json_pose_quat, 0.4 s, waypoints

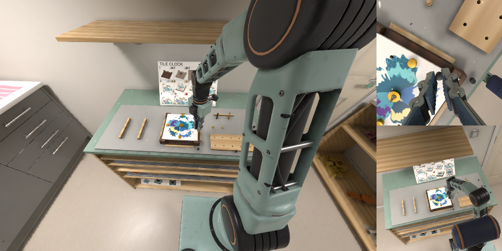R 435 115 970, 0 -1 -100, -70 -72 0, 11. Base. Camera -4 139 1491, 65 4 -76, 6 -100 0
{"arm": {"position": [0.435, 0.115, 0.970], "rotation": [0.003, 0.927, -0.376, 0.003], "gripper": 0.011}, "base": [0.000, 0.000, 0.000]}

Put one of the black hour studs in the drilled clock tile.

{"arm": {"position": [0.507, 0.245, 0.981], "rotation": [0.004, 0.979, -0.203, 0.000], "gripper": 0.006}}
